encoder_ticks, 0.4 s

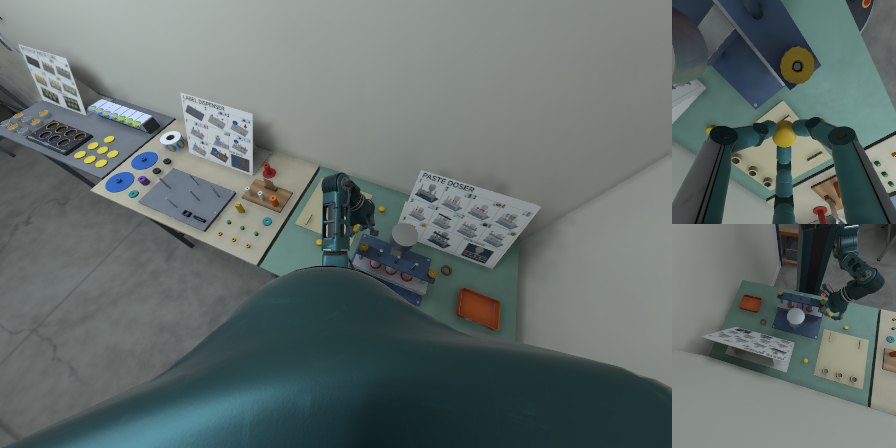R joints 8 20 95 -43 -109 -105, 465 -126 193, 0 1 -100, 17 98 1, 21, tips 0 -18 151, 17 10 151, -16 9 152. Torso joints 833. Base. Camera 95 -8 902, 49 -6 -87, -12 -99 0
2143,2270,3125,1564,804,856,21,0,-18,151,17,10,151,-16,9,152,833,0,0,2048

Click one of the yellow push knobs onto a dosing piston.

2271,2245,3289,1579,806,631,7,0,5,138,-14,-8,129,14,-8,129,833,0,0,2048
